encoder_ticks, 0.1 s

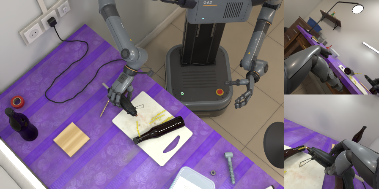R joints -41 83 27 128 -152 60 -83, 455 -444 108, 38 -3 -93, 60 -76 27, 43, tips 16 16 124, 26 75 125, 6 75 125, -15 76 121. L joints -31 21 -29 107 -23 29 106, 400 63 39, 28 -96 -2, -94 -27 -21, 96, tips 17 13 122, 29 -106 124, 6 -107 125, -18 -107 121. Torso joints 584. Camera 1124 -325 1641, -42 -2 -91, 2 100 -3
1585,2989,2355,3507,317,2736,1105,43,16,16,124,26,75,125,6,75,125,-15,76,121,1701,2286,1723,3266,1789,2374,3248,96,17,13,122,29,-106,124,6,-107,125,-18,-107,121,584

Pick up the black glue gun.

1494,2893,2471,3515,326,2605,1012,28,20,51,114,24,55,120,6,65,122,-15,72,120,1704,2285,1723,3260,1790,2376,3248,96,17,13,122,29,-106,124,6,-107,125,-18,-107,121,586
